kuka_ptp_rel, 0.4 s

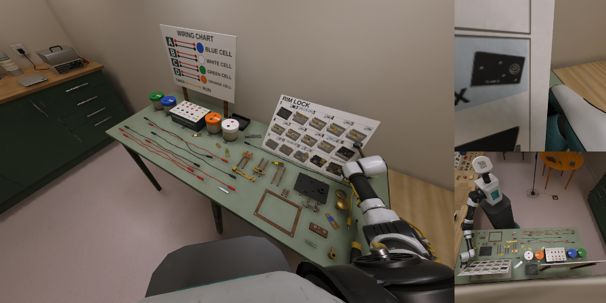R joints 10 47 57 13 -49 87, 402 -721 0, 32 1 -95, 3 -100 0, 0, tips 17 35 106, 19 56 108, 6 44 69, -10 40 61, -21 40 55. Torso joints 409. Base. Head -9 49. Camera 72 -18 659, 65 -10 -76, -15 -99 0

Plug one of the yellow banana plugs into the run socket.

PTP_REL {A1 -5.68, A2 5.12, A3 6.56, A4 4.88, A5 -2.45, A6 2.68}
GRIP(0.0)
SET_thumb({thumb_x 0.0, thumb_y 0.7, thumb_z -1.2})
SET_index({index_x -0.3, index_y -0.6, index_z -0.9})
SET_middle({middle_x 0.1, middle_y 0.1, middle_z -3.9})
SET_ring({ring_x 0.2, ring_y 0.9, ring_z -3.7})
SET_little({little_x -0.3, little_y 1.0, little_z -2.5})
